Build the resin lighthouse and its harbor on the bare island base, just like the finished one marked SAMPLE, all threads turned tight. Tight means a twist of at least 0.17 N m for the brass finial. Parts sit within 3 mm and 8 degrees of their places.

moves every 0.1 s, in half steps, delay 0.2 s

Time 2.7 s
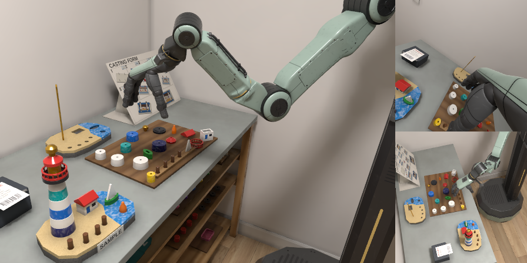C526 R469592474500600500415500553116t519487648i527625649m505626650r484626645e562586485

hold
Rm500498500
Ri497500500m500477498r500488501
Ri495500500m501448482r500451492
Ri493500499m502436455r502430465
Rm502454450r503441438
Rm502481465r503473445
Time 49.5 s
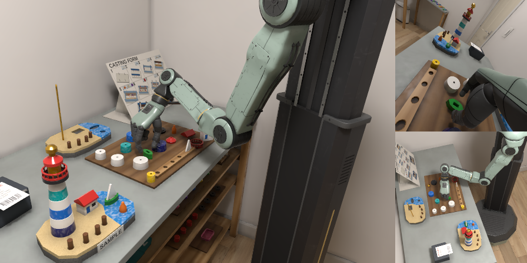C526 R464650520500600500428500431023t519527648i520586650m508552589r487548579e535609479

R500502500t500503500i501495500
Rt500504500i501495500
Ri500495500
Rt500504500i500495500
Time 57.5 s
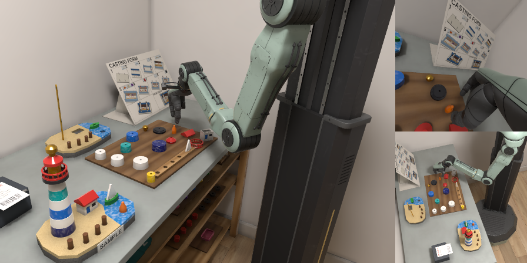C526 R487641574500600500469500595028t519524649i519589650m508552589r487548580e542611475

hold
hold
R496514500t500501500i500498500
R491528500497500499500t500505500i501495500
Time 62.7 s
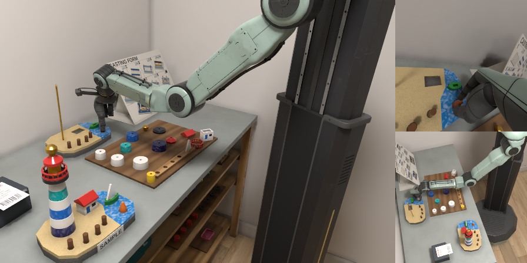C526 R413648558501600494469506595006t519538649i521571650m509554576r487552568e498588488

hold
Rt501510497i501493498
R500502500t500503499i500497499
Rt500499500i499500500
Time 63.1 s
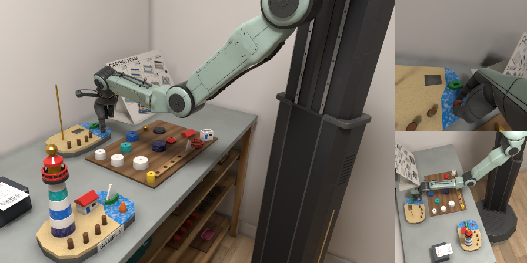C526 R413649558501600494469506595006t520538649i522571650m509554576r487552568e499589488

Ri500501500
Rt500499500i500501500
Ri500502500
Rt500497500i499504500
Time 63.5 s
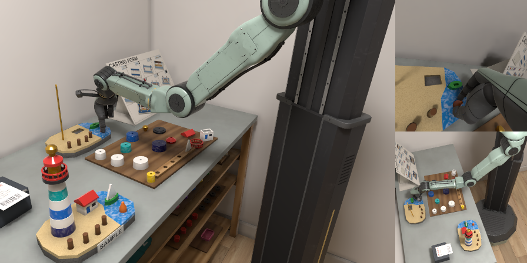C526 R413649558501600494469506595008t520536649i522571650m509554576r487552568e499589488

R500500500t500494500i499509500m500499503r500498503
R500480500t500491500i498515500m500500505r500497507
R500458500t500491500i498519500m500497507r500497508
R504444500t500491500m499499509r500499507
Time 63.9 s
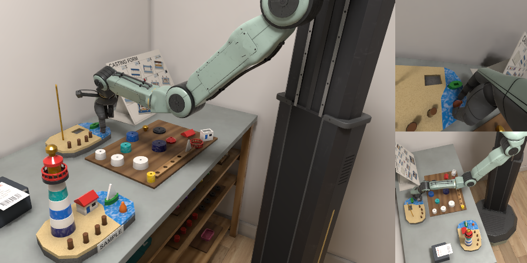C526 R413649558501600494469506595015t520531649i521577650m509553577r487551569e499589488

R516442501t500491499i500508500m499500508r500500505
R537458503500498500500t500494500
R556480502t500496500m500501503r500500502
R580492504502496499500
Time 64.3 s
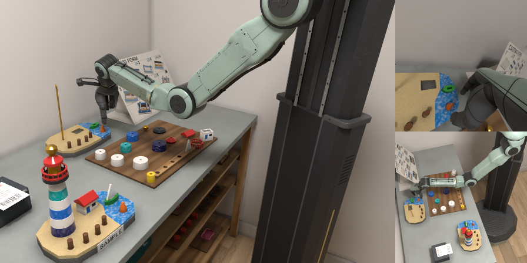C526 R416637558501600494469506595034t520520649i520594649m508552588r487549578e500589488

R597494505
R606496505502496499500
R606498505502496499500
R606500505502496499500
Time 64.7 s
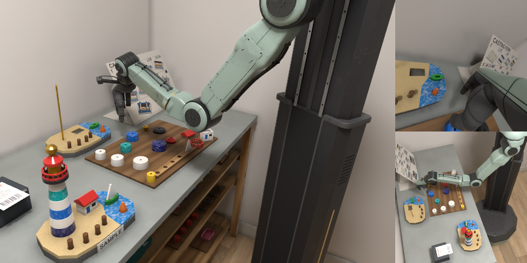C526 R437635559501600496466504594037t519517649i520594650m508553590r487549579e516601484

R607500507502496499500
R607500507502496499500
R606502505502496499500
R606502505502496499500
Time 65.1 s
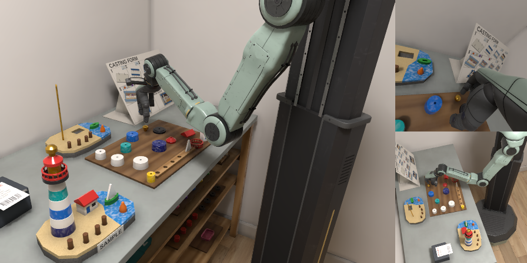C526 R461634561500600498463502593037t519517649i520594650m508553590r487549579e532608478

R605502506503496501500
R605502506503496501500
R606504505502496499500
R606504505502496499500
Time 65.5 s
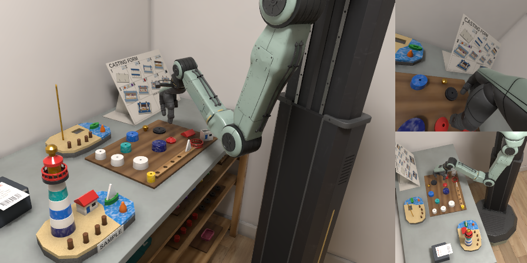C526 R482635562499600500460500592037t519517649i520594650m508553590r487549579e542612472

R605504506502496499500
R601506507502496499500
R594510506502496499500
R580512504502498499500
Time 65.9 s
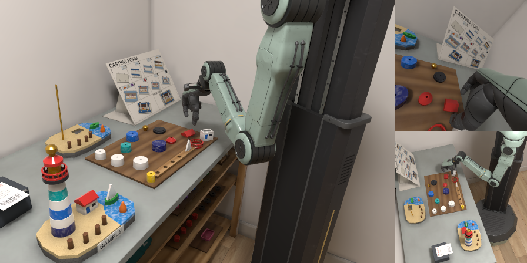C526 R505635563499600501457498590037t519517649i520594650m508553590r487549579e551614464

R561514502502498499500
R538520500
R516522501
R503514501
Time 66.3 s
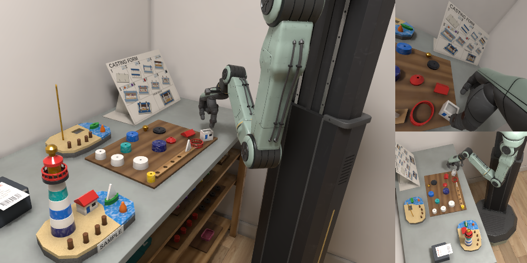C526 R522638564498600503455497589037t519517649i520594650m508553590r487549579e555615459

R500504500
hold
hold
R495514498t500504500i500497500
R492528497t500506500i500496500
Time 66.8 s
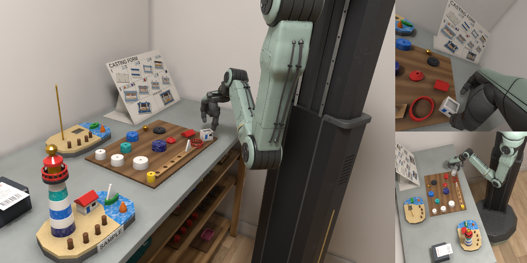C526 R523641564499600503455497589037t519517649i520594650m508553590r487549579e555615458

R494534496i500496500
R495534498t500504500i500496500
R497530499t500504500i500496500
R500520500t500504500i500496500
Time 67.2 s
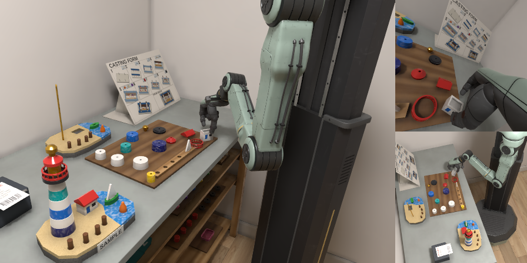C526 R521646563499600503455497589031t519522649i520591650m508553590r487549579e556615456

R500510500t500504500i500496500
Rt500504500
Rt500504500i500497500
Rt500504500i500497500
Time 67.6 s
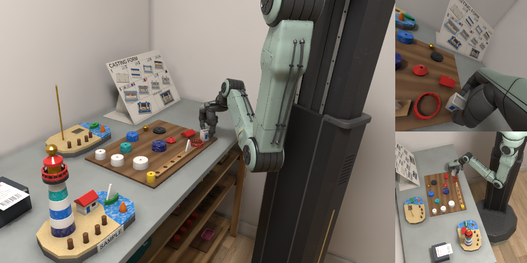C526 R521651563499600503455497589024t519527649i520587650m508552590r487549579e556615455

Rt500504500i500497500
Rt500505500i500497501
Rt500505500i500496501
Rt500505500i500495500
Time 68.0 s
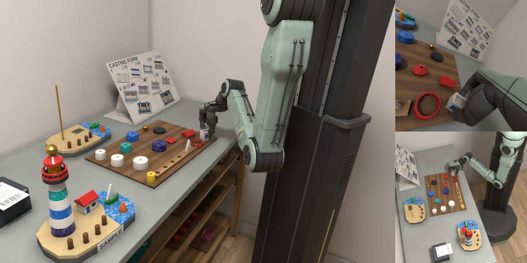C526 R521651563499600503455497589017t520532649i520583650m508552590r487549579e556615455

Rt500503499i500495499
Rt501510497i502488497m500500497r500500498
R500498500t502517495i503482495m500500496r500500496
R500492500t502519494i503481494
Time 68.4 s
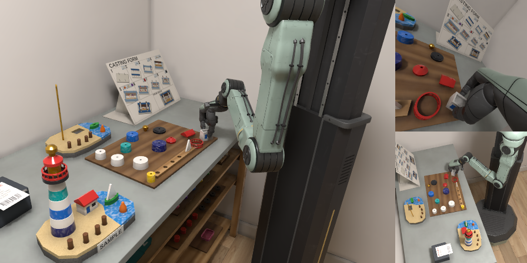C526 R521651563499600503455497589014t520534649i520581651m508552589r487549579e556615455

R500476500t501520494i502480494m500500496r500500497
R496462500m500500496r500500497
R476458500500496500500m500500496r500500497
R453464498500492500500i503481495m500500496r500500497
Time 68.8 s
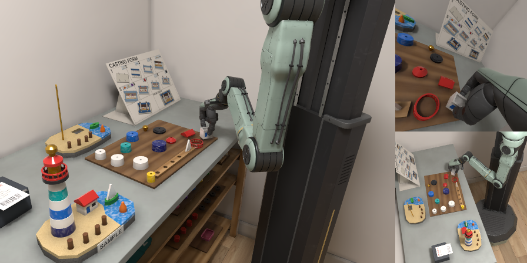C526 R521647563499600503455497589013t519535648i520580650m508553584r487549575e556615455

R428468497500490500500m500500496r500501497
R410472496500488500500
R403476495500488500500t503520494m500500497r500501497
R400480494498488501500
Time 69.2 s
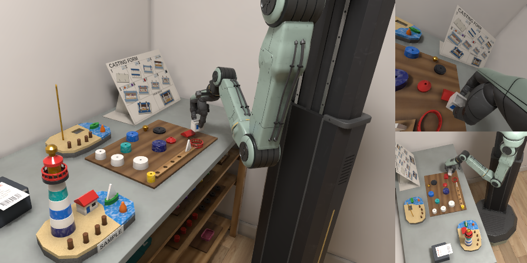C526 R508639563499600503449497586013t519535648i520580650m508553579r487549571e554615460

R401482496500486500500m500501498r500501498
R401484496501486502500
R400486494499486503500
R400486494499486503500
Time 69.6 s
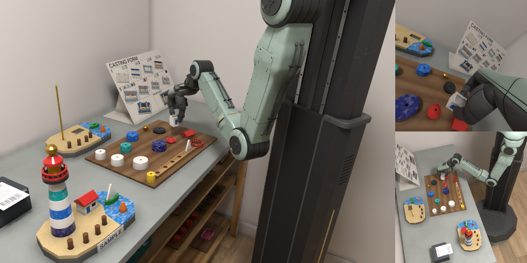C526 R486635562499600503441497581013t520535648i520580650m508553576r487551568e547613469

R400486494501486502500
R401488496501486502500
R401490496501486502500
R400490494501486502500
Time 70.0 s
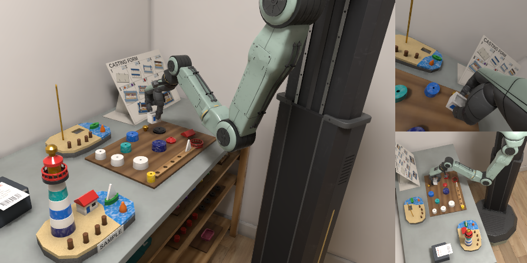C526 R463632561499600503433497574013t520535648i520580650m508554576r487551568e538610477

R398490495501486502500
R398492495501486502500
R400494494499486503500
R400494494499486503500
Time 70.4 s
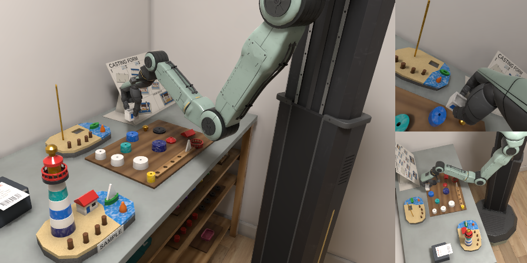C526 R440630560499600503425497566013t520535648i520580650m508554576r487551568e525605484

R400496494501486502500
R400502494501486502500
R400508494501486502500
R404514495501488502500
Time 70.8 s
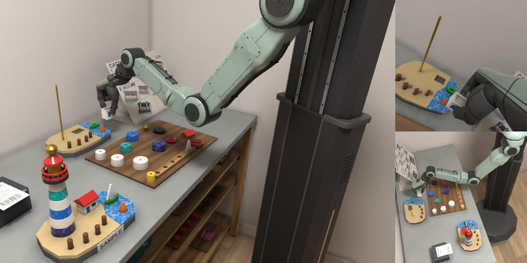C526 R418630558499600502418498558013t520535648i520580650m508554576r487551568e512596490

R415522494502488504500
R426528493502488504500
R440534495501490502500
R454538497501494502500
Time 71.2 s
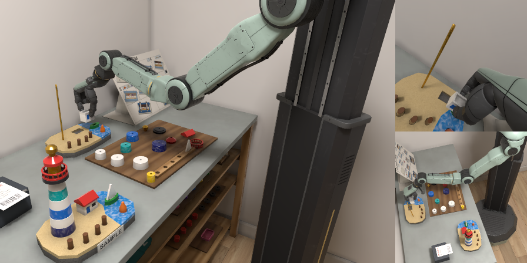C526 R397634556498600502413498549013t520535648i520580650m508554576r487551568e498585494

R475534499501496502500
R491528500
R500518500
hold
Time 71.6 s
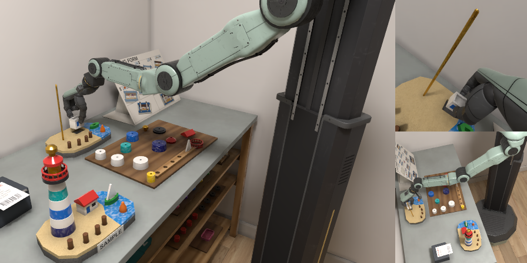C526 R388641555498600502411498545013t520535648i520580650m508554576r487551568e489575497

hold
R503506501499502503500
R505512502
R504512500498500501500
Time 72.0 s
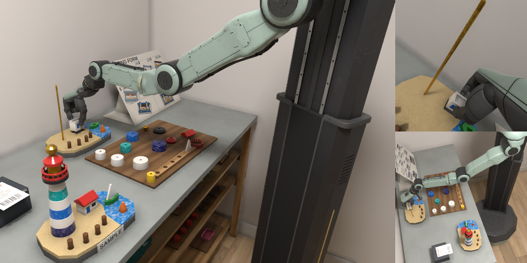C526 R388643555497600502411497545013t520535648i520580650m508554576r487551568e489575497

R502512499
R500512500
R500512500
hold
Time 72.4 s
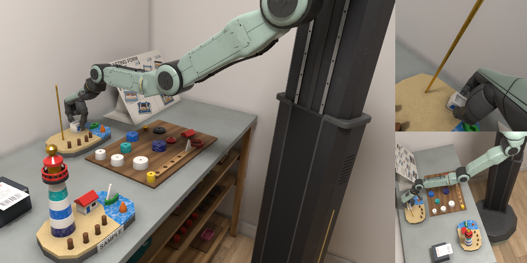C526 R389646555497600501411497545013t520535648i520580650m508554576r487551568e490575497

hold
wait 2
R500500500t501510498i502490498
R500502500t499500500i500499500
Rt500499500i500501500
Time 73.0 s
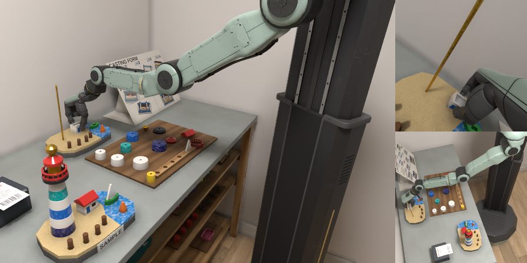C526 R389647555497600501411497545013t520535648i520580650m508554576r487551568e489575498

hold
Rt500500499i500501500
Rt500499500
Rt500495500i499505500m500500501r500500501
R502496499t500490500i499508499m500499506r500498505
R504480498t500488500i499509499m500500507r500497507
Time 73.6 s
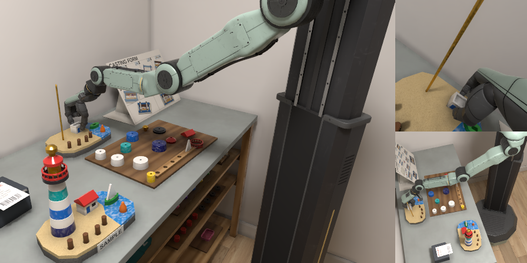C526 R389647555497600501411497545017t519533648i520583651m508554576r487551568e489574498

R508464498t500489500i500510500m500500507r500498508
R523464498498504501500t500490500i500510500m500500507r500500506
R541470494496506500500t500489500i500510500m500499506r500500504
R557480490494506501500t500489500i500510500
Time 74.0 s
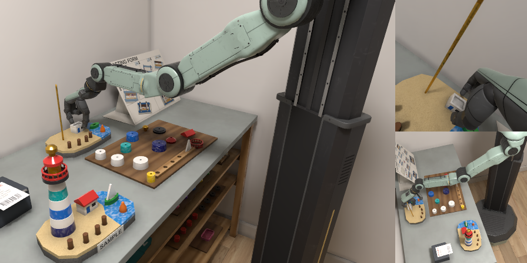C526 R390643555497600501411497545034t519521649i519593650m508553583r487548575e491577497

R566484489495506503500t500490500i500508500r500500501
R574486487493508503500t500494500m500500501
R584486486490510502500
R594490484490510502500
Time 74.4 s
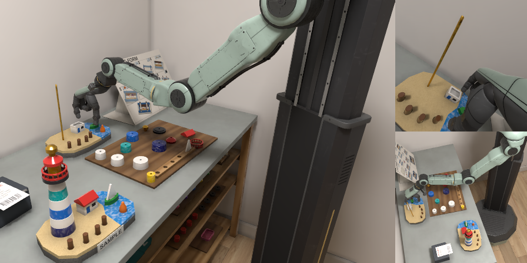C526 R403637553494600497414496550054t519506649i519606650m508552589r487548579e505592491

R599492484490510502500
R601496483490510502500
R603502484491512504500
R602506482491512504500
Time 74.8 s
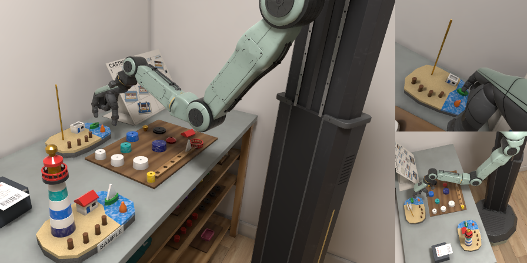C526 R421635550491599492418497557056t519505649i519607650m508552590r487548579e517600486

R601508483490510502500
R601510483490510502500
R601514485491510504500
R601514483491510504500
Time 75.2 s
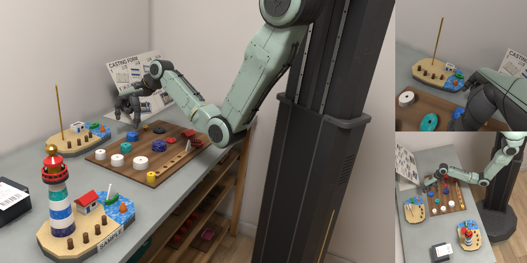C526 R443635546486598487423497564056t519505649i519607650m508552590r487548579e533609477

R596516483491510504500
R586518486493510503500
R570520489494508501500
R549520492494506501500
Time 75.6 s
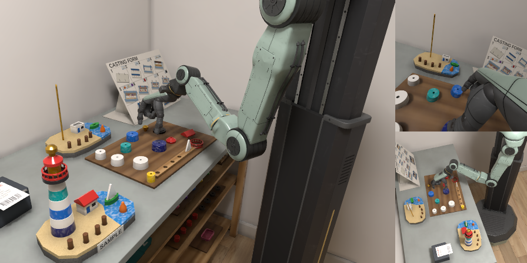C526 R467638541480596482429498571056t519505649i519607650m508552590r487548579e549614464

R527522496
R511520499
R504512500
hold
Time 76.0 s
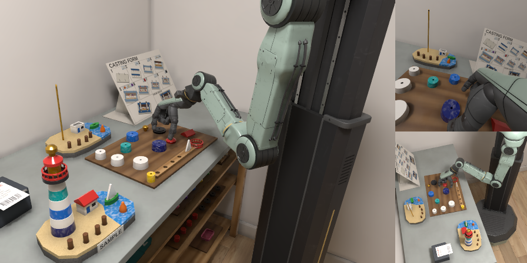C526 R476642540478595480432499573056t519505649i519607650m508552590r487548579e552615460

hold
R492512493t500502500i500499500
R485526487t500505500i500496500
R486536489t500506500i500495500
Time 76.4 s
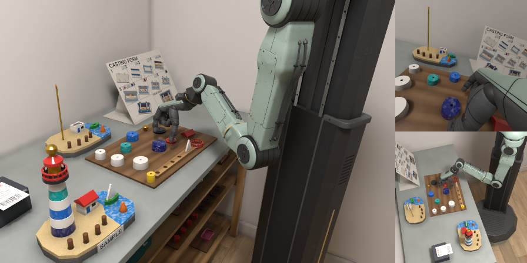C526 R477644540478596480432500573056t519505649i519607650m508552590r487548579e552615459

R489536492t500505500i500495500
R496530495t500504500i500495500
R499522498t500504500i500495500
R500512500t500504500i500495500
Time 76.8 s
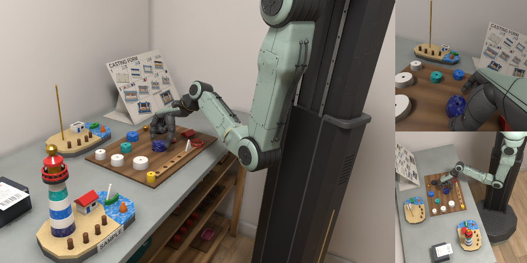C526 R474652537479596480432500573047t519511649i519602650m508552590r487548579e553615457

Rt500504500i500495500
Rt500504500i500495500
Rt500504500i500495500
Rt500504500i500495500
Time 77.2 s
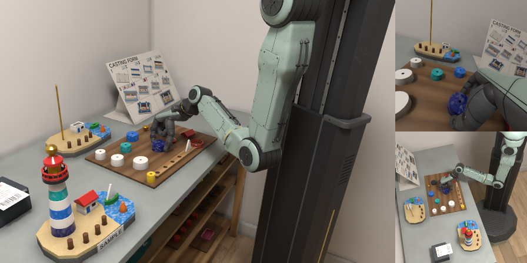C526 R474654537478596480432500573041t519515649i519596650m508552590r487548579e553615457

Rt500504500i500495500
Rt501502500i501497500
Rt501510499i501490499m500500497r500500498
Rt501517497i502483497m500499496r500500496
Rt501519497i502482496
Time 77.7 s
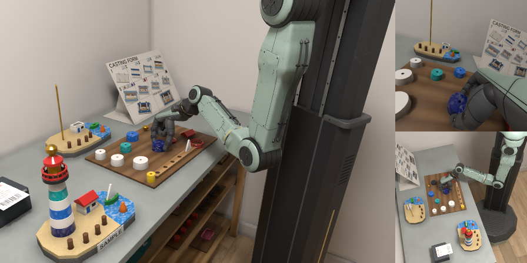C526 R474654537478596480432500573035t519518649i520591650m508552590r487548579e553615457

R500498500t501521497i502480496m500500496r500500496
R500492500m500500496r500500497
R500474500m500500496r500500497
R500456500m500500496r500501497
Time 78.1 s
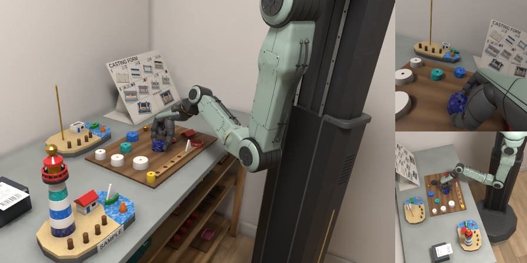C526 R474654537478596480432500573032t519520649i519590650m508552584r487548574e553615457

R493440499
R484430499i503480496m500500496r500501497
R464434499500498500500
R442442499500496500500m500501498r500501498
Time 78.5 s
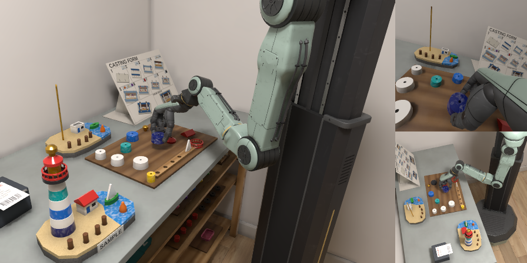C526 R472641537478596480432499573032t519520649i519590650m508552579r487549570e551615460

R426442498500494500500
R417440497500494500500m500502499r500502499
R414440497498496501500
R414442497498496501500
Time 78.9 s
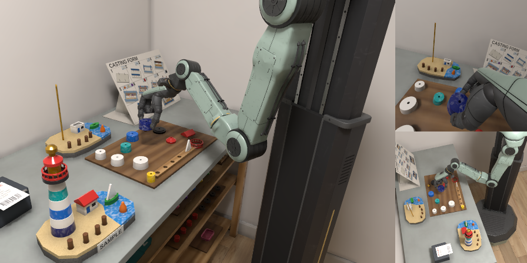C526 R459629537479596480430500571033t519520649i519590650m508553577r487550569e545613467

R414442497500494500500
R412442497501494502500
R412442497501496502500
R414442497501496502500
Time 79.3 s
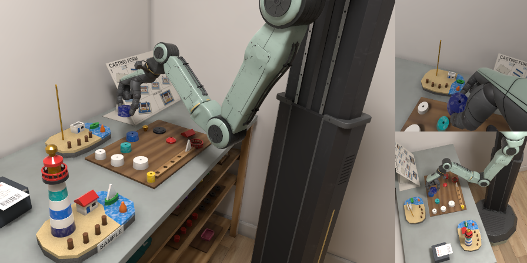C526 R440616536480596479427500568033t519520649i519590650m508554576r487552568e531608478

R412442497501496502500
R412444496500494500500
R412444496
R412446497501496502500
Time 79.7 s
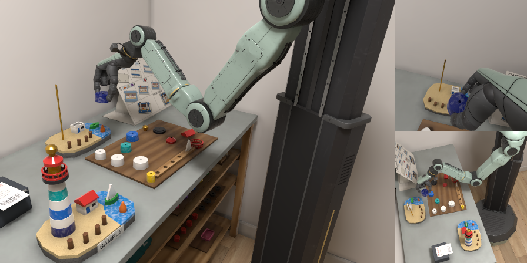C526 R417602535481596478424500565033t519520649i519590650m508554576r487552568e510596488

R411448498501494502500
R411452498501496502500
R414460497501496502500
R423472497
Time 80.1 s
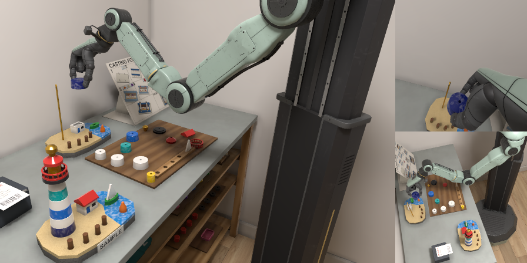C526 R400592535482596477422501562033t519520649i519590650m508554576r487552568e498587492

R437486499501498502500
R455500499
R476512500
R492520502
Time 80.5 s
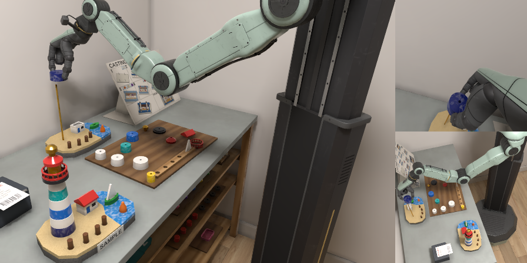C526 R384587534483596476420501560033t519520649i519590650m508554576r487552568e486574494

R500514500501500502500
hold
hold
R500506500499500503500
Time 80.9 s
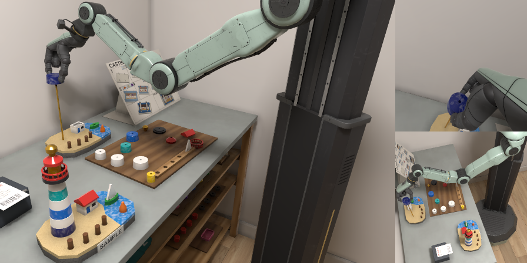C526 R382590534482596477420500560033t519520649i519590650m508554576r487552568e485573493

R499514503497500504500
R501516502
R500514500
R500520500
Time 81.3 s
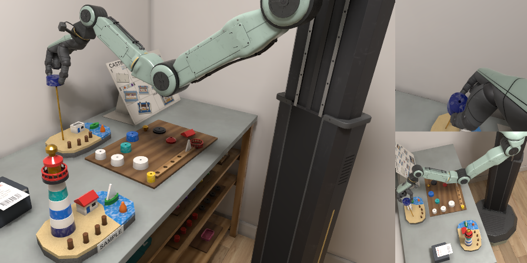C526 R381592534481595476420500560033t519520649i519590650m508554576r487552568e486574493

R500528500
R500544500
R500558500
R500566500
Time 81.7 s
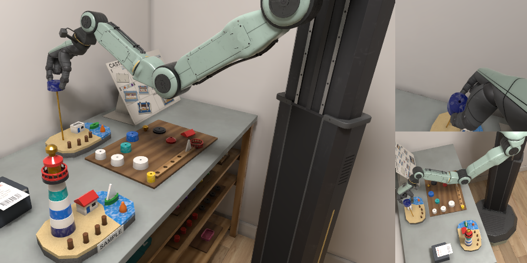C526 R381597534481595476420500560033t519520649i519589650m508554576r487552568e487576493

R500568500
R500568500501500502500
R500568500
R500570500
